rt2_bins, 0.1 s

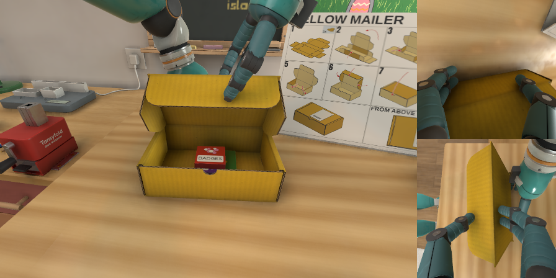R 494 -33 177, -2 43 -90, 100 -4 -4, 43, tips 0 -30 145, 12 29 146, -12 31 146. L 590 7 43, -1 -31 -95, -15 -94 31, 105, tips 0 62 146, 12 -60 147, -12 -60 147. Base. Head 0 32. Camera 196 0 267, 85 0 -53, 0 -100 0

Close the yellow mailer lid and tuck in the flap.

0 124 128 122 127 105 128 203 128 128 128 128 128 128 128 128 128 128 128 128 128 128 128 42 128 128 128 128 128 128 128 128 128 128 128 128 128 128
